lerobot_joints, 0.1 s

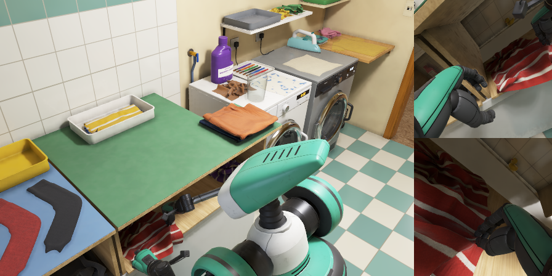R joints 87 23 -96 73 32 -53 77, 681 -66 591, 6 2 -100, 100 -4 6, 0, tips 14 38 124, 23 49 125, 6 50 124, -10 43 56, -22 42 51. L joints 60 71 -78 133 -5 -58 90, 508 182 676, 34 -7 -94, -94 2 -35, 48, tips 15 -16 125, 24 -78 125, 6 -79 125, -10 -41 66, -21 -39 60. Torso joints 107. Base. Camera -219 598 1791, 58 -59 -55, -71 -70 0
{"right_j1.pos": 86.5, "right_j2.pos": 23.3, "right_j3.pos": -95.5, "right_j4.pos": 73.1, "right_j5.pos": 32.4, "right_j6.pos": -52.8, "right_j7.pos": 76.8, "right_grip.pos": 0, "right_thumb_x.pos": 14.2, "right_thumb_y.pos": 38.2, "right_thumb_z.pos": 124.2, "right_index_x.pos": 22.8, "right_index_y.pos": 49.2, "right_index_z.pos": 125.2, "right_middle_x.pos": 5.7, "right_middle_y.pos": 49.7, "right_middle_z.pos": 124.4, "right_ring_x.pos": -10.0, "right_ring_y.pos": 42.8, "right_ring_z.pos": 55.9, "right_little_x.pos": -21.8, "right_little_y.pos": 41.6, "right_little_z.pos": 50.6, "left_j1.pos": 60.0, "left_j2.pos": 70.6, "left_j3.pos": -77.6, "left_j4.pos": 133.0, "left_j5.pos": -4.7, "left_j6.pos": -58.0, "left_j7.pos": 89.7, "left_grip.pos": 50, "left_thumb_x.pos": 15.1, "left_thumb_y.pos": -15.5, "left_thumb_z.pos": 124.5, "left_index_x.pos": 23.6, "left_index_y.pos": -78.2, "left_index_z.pos": 125.4, "left_middle_x.pos": 6.4, "left_middle_y.pos": -78.7, "left_middle_z.pos": 125.1, "left_ring_x.pos": -10.0, "left_ring_y.pos": -40.5, "left_ring_z.pos": 65.7, "left_little_x.pos": -21.0, "left_little_y.pos": -39.4, "left_little_z.pos": 59.5, "t1.pos": 106.9, "forward.pos": 0.0, "left.pos": 0.0, "turn_left.pos": 0.0}

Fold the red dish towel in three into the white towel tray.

{"right_j1.pos": 86.3, "right_j2.pos": 27.7, "right_j3.pos": -95.1, "right_j4.pos": 75.8, "right_j5.pos": 32.8, "right_j6.pos": -51.5, "right_j7.pos": 75.2, "right_grip.pos": 0, "right_thumb_x.pos": 16.9, "right_thumb_y.pos": 58.0, "right_thumb_z.pos": 116.6, "right_index_x.pos": 20.5, "right_index_y.pos": 40.5, "right_index_z.pos": 121.7, "right_middle_x.pos": 5.2, "right_middle_y.pos": 41.9, "right_middle_z.pos": 120.1, "right_ring_x.pos": -10.1, "right_ring_y.pos": 42.4, "right_ring_z.pos": 56.1, "right_little_x.pos": -21.2, "right_little_y.pos": 41.2, "right_little_z.pos": 50.7, "left_j1.pos": 60.0, "left_j2.pos": 70.5, "left_j3.pos": -77.7, "left_j4.pos": 132.9, "left_j5.pos": -4.7, "left_j6.pos": -58.0, "left_j7.pos": 89.7, "left_grip.pos": 50, "left_thumb_x.pos": 15.2, "left_thumb_y.pos": -15.5, "left_thumb_z.pos": 124.5, "left_index_x.pos": 23.5, "left_index_y.pos": -77.6, "left_index_z.pos": 125.4, "left_middle_x.pos": 6.3, "left_middle_y.pos": -78.7, "left_middle_z.pos": 125.0, "left_ring_x.pos": -10.0, "left_ring_y.pos": -40.5, "left_ring_z.pos": 65.7, "left_little_x.pos": -21.6, "left_little_y.pos": -39.4, "left_little_z.pos": 59.7, "t1.pos": 106.9, "forward.pos": -0.1, "left.pos": 0.1, "turn_left.pos": 0.0}
